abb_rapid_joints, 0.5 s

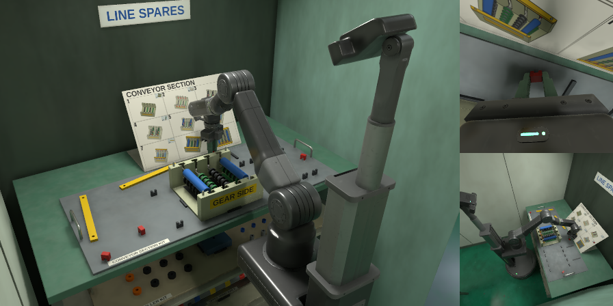R joints 0 61 52 0 66 -27, 725 -60 35, 0 0 -100, 47 -88 0, 23. Torso joints 479. Base. Camera -639 606 873, 76 -42 -49, -48 -88 1
MoveAbsJ [-0.4,61.2,52.4,-0.1,66.5,-27.4], vmax, fine, tool0;
g_MoveTo 23.4;
Set_torso [478.6];
Set_base [0.0,0.0,0.0];

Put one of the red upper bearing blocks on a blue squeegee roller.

MoveAbsJ [-0.7,59.4,53.1,-0.5,68.3,-25.5], vmax, fine, tool0;
g_MoveTo 0.0;
